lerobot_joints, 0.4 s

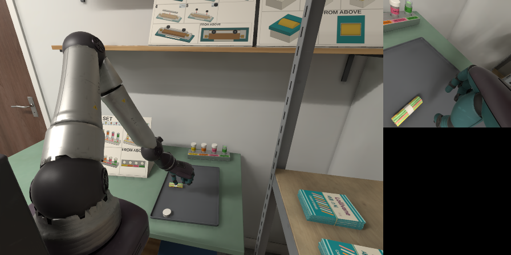R joints -28 53 -31 124 38 -16 43, 477 -83 75, 19 8 -98, 43 -90 1, 28, tips 15 17 125, 15 76 125, 7 44 74, -10 40 66, -21 39 59. Torso joints 782. Base. Camera -158 -270 612, 89 21 -40, 23 -97 1
{"j1.pos": -28.0, "j2.pos": 52.6, "j3.pos": -31.2, "j4.pos": 123.8, "j5.pos": 37.6, "j6.pos": -15.7, "j7.pos": 42.6, "grip.pos": 29, "thumb_x.pos": 15.1, "thumb_y.pos": 17.3, "thumb_z.pos": 124.7, "index_x.pos": 15.0, "index_y.pos": 76.1, "index_z.pos": 125.0, "middle_x.pos": 6.5, "middle_y.pos": 43.5, "middle_z.pos": 74.0, "ring_x.pos": -9.9, "ring_y.pos": 40.2, "ring_z.pos": 65.9, "little_x.pos": -21.2, "little_y.pos": 38.6, "little_z.pos": 59.1, "t1.pos": 782.0, "forward.pos": 0.0, "left.pos": 0.0, "turn_left.pos": 0.0}

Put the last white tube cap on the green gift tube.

{"j1.pos": -33.1, "j2.pos": 56.3, "j3.pos": -21.0, "j4.pos": 138.2, "j5.pos": 46.9, "j6.pos": -30.0, "j7.pos": 57.9, "grip.pos": 29, "thumb_x.pos": 15.2, "thumb_y.pos": 16.7, "thumb_z.pos": 124.7, "index_x.pos": 14.9, "index_y.pos": 76.2, "index_z.pos": 125.0, "middle_x.pos": 6.6, "middle_y.pos": 43.6, "middle_z.pos": 73.4, "ring_x.pos": -10.0, "ring_y.pos": 40.2, "ring_z.pos": 65.8, "little_x.pos": -20.5, "little_y.pos": 38.7, "little_z.pos": 58.3, "t1.pos": 782.2, "forward.pos": -0.1, "left.pos": -0.1, "turn_left.pos": 0.0}
